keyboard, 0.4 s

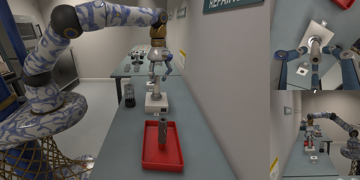R 93 236 594, 0 100 -1, -99 0 14, 42, tips 0 -29 146, 25 15 146, -25 15 145. Camera 388, -2 44 90, 100 5 0

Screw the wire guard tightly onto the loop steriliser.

> a41 r47 w5 q3 z26 thumb 0 -5 1 index 4 3 0 middle -4 2 1
